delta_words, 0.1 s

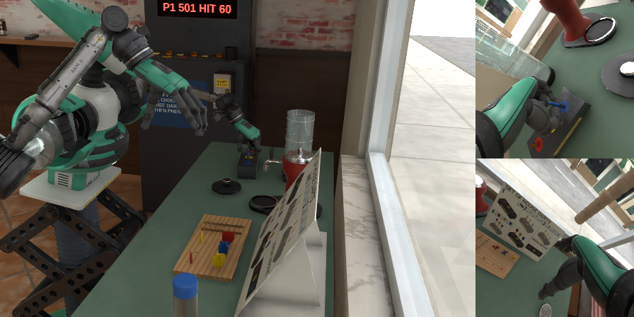R -124 263 857, 0 100 0, 99 0 -16, 96, tips 15 -12 123, 21 106 124, 4 106 125, -13 107 122, -28 104 102. L 56 591 1561, 3 99 10, -89 -2 47, 5, tips 18 -32 106, 18 -62 108, 6 -43 73, -10 -40 64, -22 -40 58. Base. Camera 669, 1 36 93, 100 -2 0

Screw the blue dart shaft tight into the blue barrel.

R right 0t500500500 L left 1 up 1 ccw 22 open 1t500500500i500501500m500500500r500499501l501500500 B500500500
